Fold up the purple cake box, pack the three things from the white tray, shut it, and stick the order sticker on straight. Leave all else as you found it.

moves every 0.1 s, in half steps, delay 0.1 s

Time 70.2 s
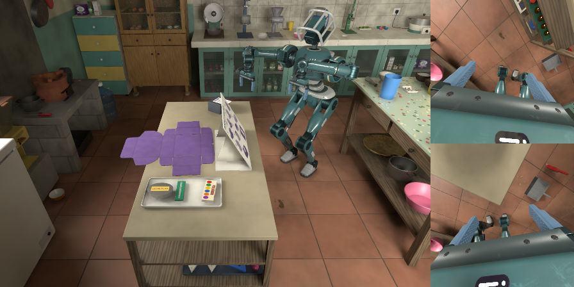C534 R557721762499600500438500579110e566677836 L629705683501600500438500578110e703662674

hold
R500496500 L500496500
R500488500e500488500 L500488500e500488500
R500476500e500474500 L500476500e500474500
R500464500e500464500 L500464500e500464500
R500454500e500460500 L500454500e500460500
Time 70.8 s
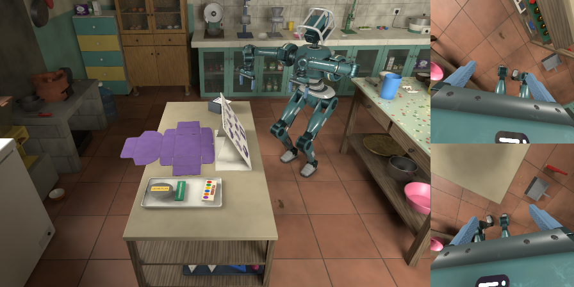C534 R557717762499600500438500579110e566674836 L629701683501600500438500578110e703659675

R500448500e500454498 L500448500e500454502
R500454500e500456500 L500454500e500458502
R500464500e500464500 L500464500e500464500
R500464500e500464500 L500464500e500464500
R500464500e500464500 L500464500e500464500
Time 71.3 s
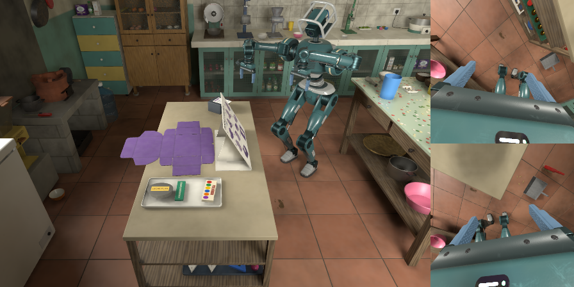C534 R557706762500600500438500579110e566663835 L629690683500600500438500578110e703647675

R500464500e500464500 L500464500e500464500
R500466500e500464500 L500466500e500464500
R500466500e500464500 L500466500e500464500
R500464500e500464500 L500464500e500464500
R500464500e500464500 L500464500e500464500
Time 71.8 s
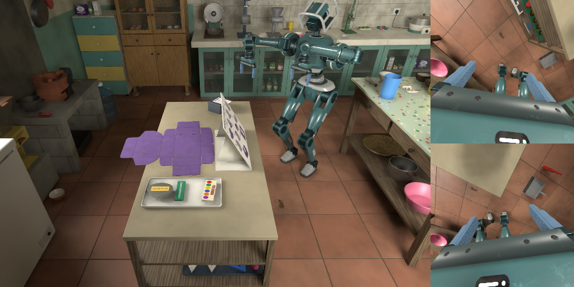C534 R557695762500600500438500579110e566653835 L629679683501600500438500578110e703637675

R500464500e500466500 L500464500e500464500
R500466500e500466500 L500466500e500464500
R500466500e500464500 L500464500e500464500
R500464500e500464500 L500464500e500466500
R500466500e500466500 L500468500e500468498
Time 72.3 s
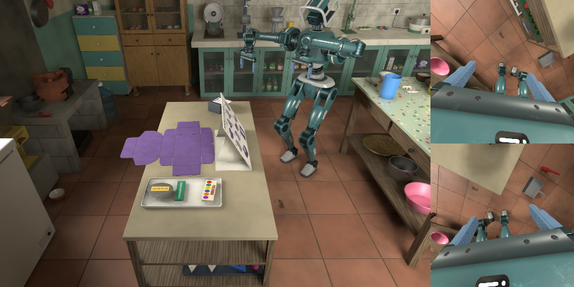C534 R557685762500600500438500579110e566643835 L629669683500600500438500578110e703627675

R500470500e500466500 L500472500e500466498
R500480500e500472502 L500480500e502470498
R500492500 L500490500
hold
hold
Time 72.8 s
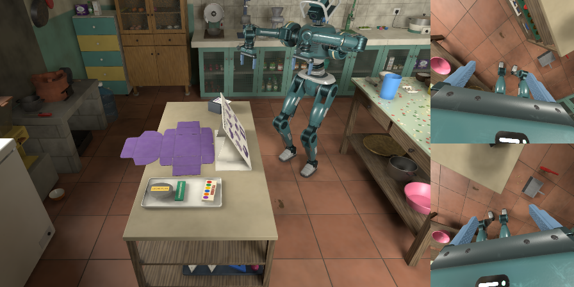C534 R557680762499600500438500579110e566635836 L629664683500600500438500578110e703620675

hold
hold
R500498500
L500500502
L499502506504496501500
L498502512508492502500
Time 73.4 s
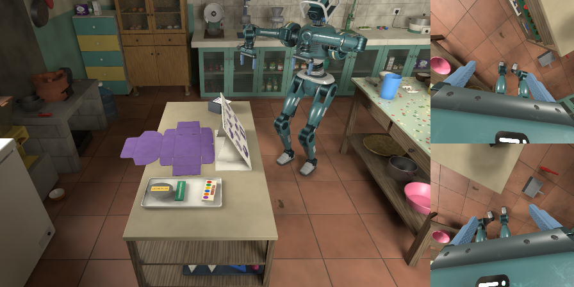C534 R557680762500600500438500579110e566635836 L629664684500600500437500578110e703620675

L494504519512490502500
L493504527516486503500
L491504533522480504500
L490502539525476505500e507504497
L489500545530472504500
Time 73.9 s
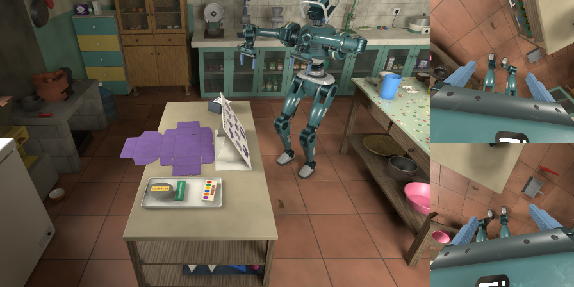C534 R557680762500600500438500579110e566635836 L627665691496599515427487567110e703622674

L488496551535468501500
L487492556539464498500
L484486558544460496500
L484478562551456492500e509512496
L482468562555454489500
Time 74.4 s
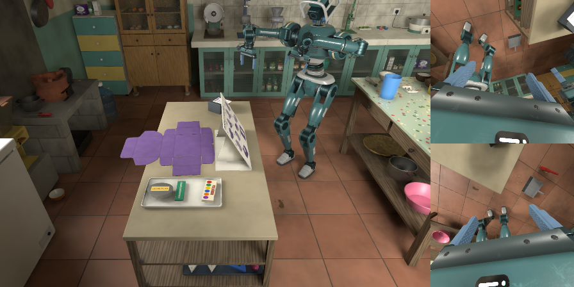C534 R557680762500600500438500579110e566635836 L624663706487588546410470530110e705625673

L478460559558452483500
L477452555564448476500
L476442546569448469500
L476432538577448462500
L473426525580450457500
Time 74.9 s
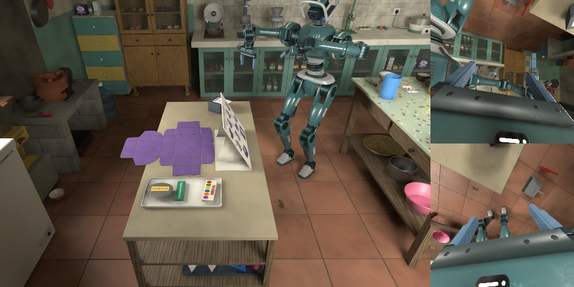C534 R557680762500600500438500579110e566635836 L618649720471553580405493471110e707630672

L471422513583454451500
L468418498590458447500
L467418481595462442500
L467422463600468436500
L464428446605474433500
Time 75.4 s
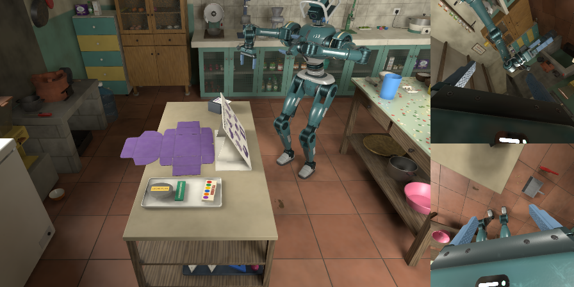C534 R557680762500600500438500579110e566635836 L609628720449501586438569463110e711636670

L461438429611478433500
L459450418615482433500
L457466410617486436500
Re500502500 L453486407614488439500e508510500
L453506411609488442500e504504501
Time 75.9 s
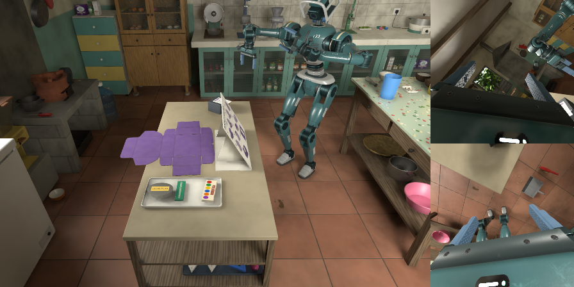C534 R557680762499600500438500579110e566635836 L598614699423464552495585552110e715641670

L452528425603488443500e502508500
Re500502500 L453552442595488442500e494506499
L456570467584490439500e490502500
L465584493574492437500e484500501
Re500498500 L475594513562496437500e484498501
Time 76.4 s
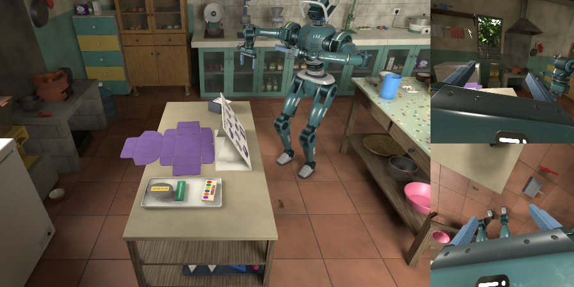C534 R557680762500600500438500579110e566636835 L585627683402485516515508599110e714642670

L488606528552500435500e484500501
L500612539542502435500
L515614538533500435500
L526616534525500436500
L534616523518498438500e484508501
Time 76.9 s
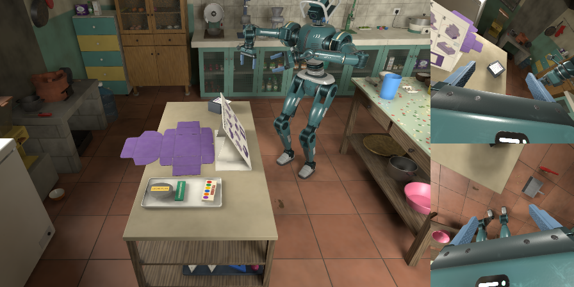C534 R557680762499600500438500579110e566635835 L585656691409538518502460592110e709642670

L543616509512494441500e485512501
L550616496506490442500e485516503
L553610482500486447500e487514502
L557604471496484450500e489518502
L558596463491482453500e489518502
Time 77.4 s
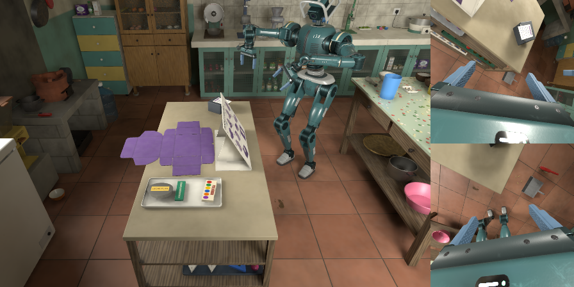C534 R557679762499600500438500579110e566635836 L598688691439578515471460587110e706645671

L557588458488480459500e491520502
L555574458487480463500e491518502
L553564460486482467500e491514502
L546552462485484473500e496510501
L541542467486484477500e498514502
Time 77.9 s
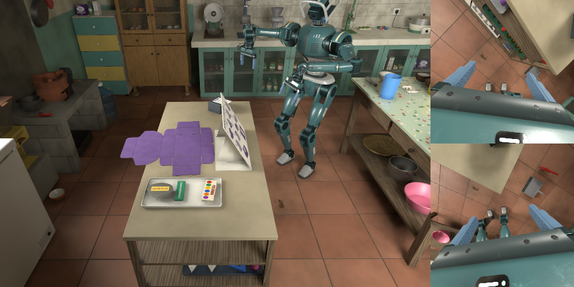C534 R557680762499600500438500579110e566635836 L613709680470595497445485582110e704650671

L534530474489488482500
L526522481493492486500
L517516485494494491500
L510510492497496495500
hold
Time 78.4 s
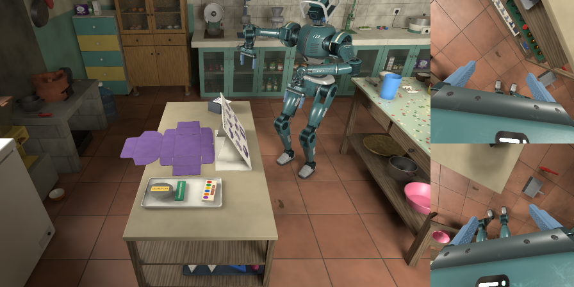C534 R557679762499600500438500579110e566635836 L620716674484598487437500578110e703652671

hold
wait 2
R505502497498502498500
R512502492495506493500
R519504487492510488500
R526504483489512485500e499504504
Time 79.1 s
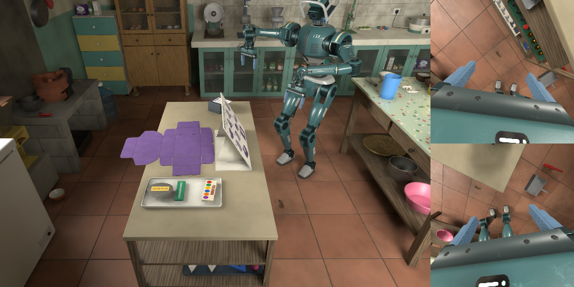C534 R558680761503600497441504581110e566636836 L620716674484598487437500577110e703652671

R533502478485516481500e500500510
R542500474485522475500e499508506
R549496469484526468500e499512506
R554492466483530462500e499512506
R556484462482534456500e500514512
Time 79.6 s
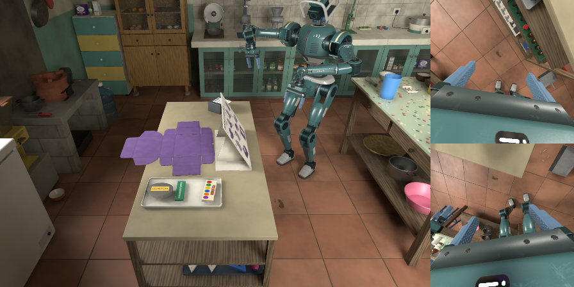C534 R569680754524595481462527588110e566638837 L620716674484598487437500577110e703652671

R557474458484538450500e500516512
R557464458487542444500e500518512
R558452456490546437500e501518516
R552440455492550429500e499518516
R539428457496552420500e500520518
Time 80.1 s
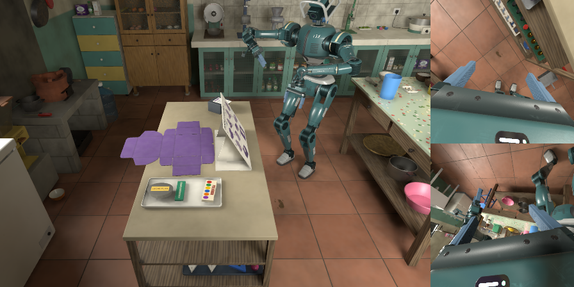C534 R585670742555570454518544588110e566642840 L620716674484598487437500577110e703652671

R527418458501550413500
R510410461507550405500
R491410465510548400500
R471410470513546393500e504518523
R452416476519544384500
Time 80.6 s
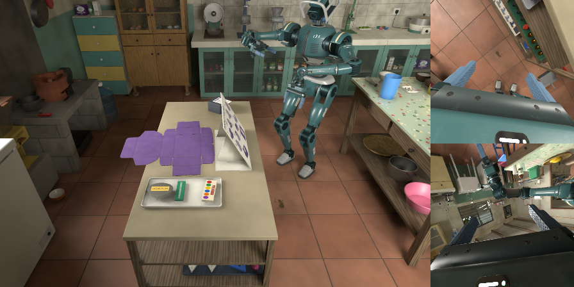C534 R589647732564516425576493564110e566648845 L620716674484598487437500577110e703652671

R435428481522538378500
R426448481527532377500
R428470482528524379500
R432486482528518379500
R434502485528514379500
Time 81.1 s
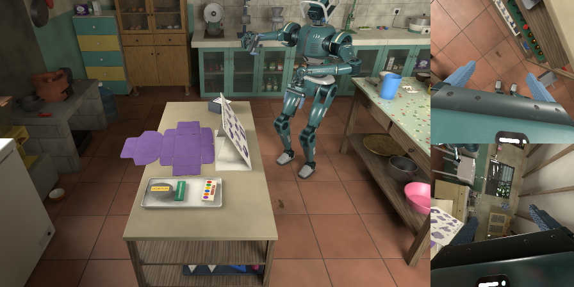C534 R571632726532480408529409530110e567652850 L620716674484598487437500577110e703652671

R433516487526514381500
R435530487524514378500
R441542490522512378500
R448554496522514380500
R457564500521516384500
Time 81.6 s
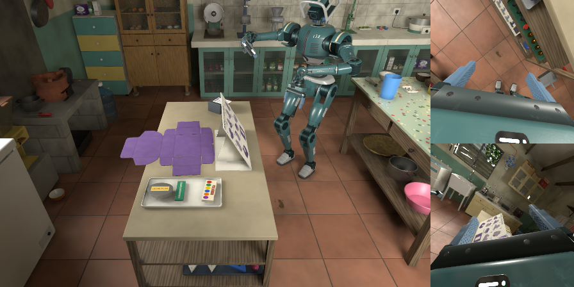C534 R553639723498486401427432511110e567652851 L620716674484598487437500577110e703652671

R465570503519518384500
R472584509519522384500e500500500
R475604515527528393500e500500500
R473620525538532420500e500500500
R474628536548530453500
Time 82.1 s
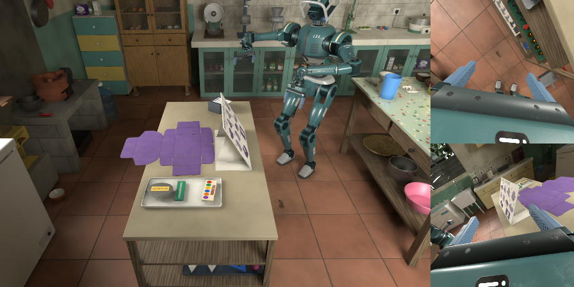C534 R544663725479523405407525527110e567652851 L620716674484598487437500577110e703652671

R476624548555526472500
R483612556553520480500
R487602563551518482500
R495588564548516483500
R501578566546514483500
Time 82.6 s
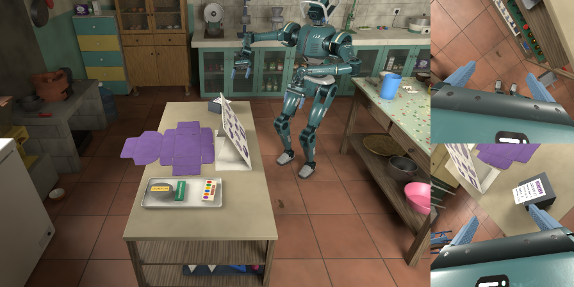C534 R539694740472569433424526559110e567652850 L620716674484598487437500577110e703652671

R505568564544512484500
R510556563540510485500
R513546560535508487500
R511536555531506490500
R511530549528506491500
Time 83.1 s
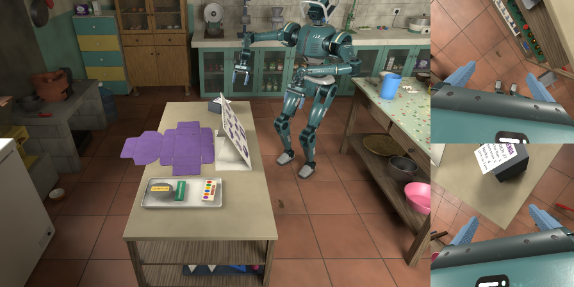C534 R541710757478592466433511573110e567652848 L620716674484598487437500577110e703652671

R510524543524506491500
R509518535520504492500
R507512526515502495500
R505508517511502496500
R502504511
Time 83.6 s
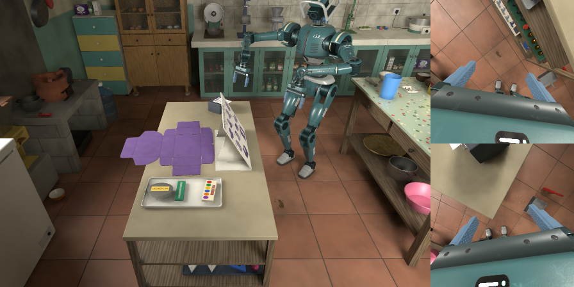C534 R544716766483597485436501577110e567651847 L620716674484598487437500577110e703652671

hold
hold
hold
B501501500
B503503502
B506507504
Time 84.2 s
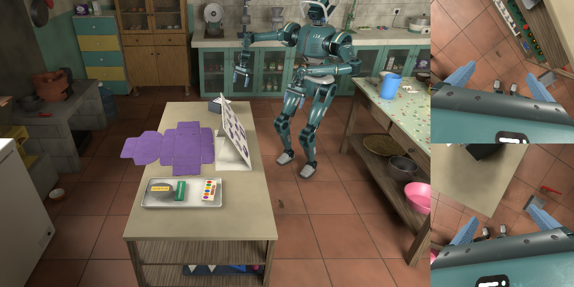C534 R544716767484598486437500577110e567651847 L620716674484598487437500577110e703652671

R500500498502500500500 B510512506
B514516508
R500500498 B517520510
B519523511
B522526513
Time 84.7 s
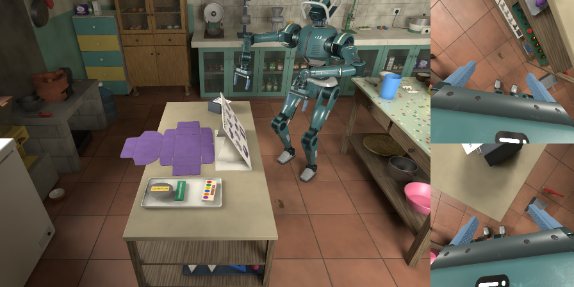C534 R544716756484598487435500576110e565651834 L623716665484598487435500576110e706652662

B524529515
B526532516
B528534517
B530535518
B531537518
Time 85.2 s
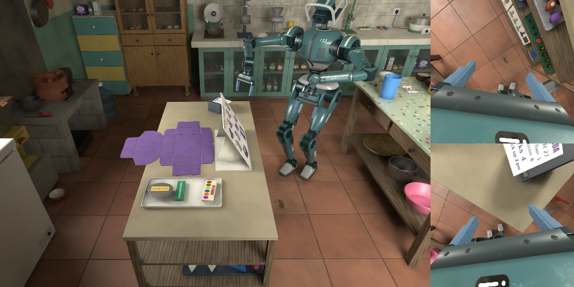C534 R547716728485598486431500572110e563651806 L630716641485598486431500572110e714652642

B532538519
B531538519
B532539519
B531538519
B531537519
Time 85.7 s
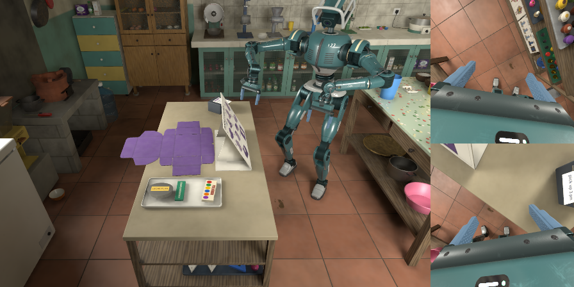C534 R553716688486598485425500567110e563651770 L643716607486598485425500567110e725652617

B529535518
B528533517
B526531515
B524529514
B522526513
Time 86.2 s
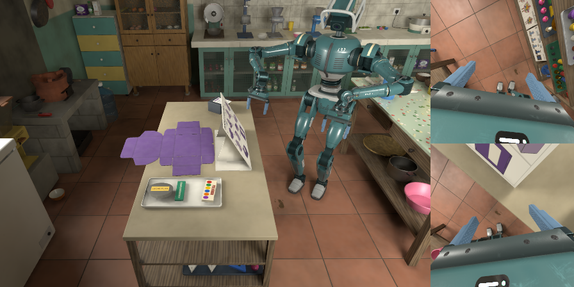C534 R560716654487598484421500561110e565651737 L656716580487598484421500562110e737652596

B519522511
B515518509
B512515508
B509511506
B506507503
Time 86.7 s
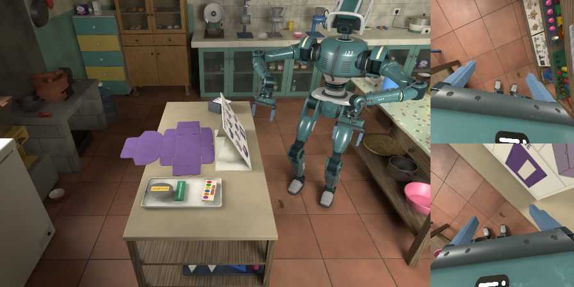C534 R566716634488598483419500558110e568651717 L664716564488598483419500558110e745652583

hold
B503501501
B507503501
B512506501
B516509501
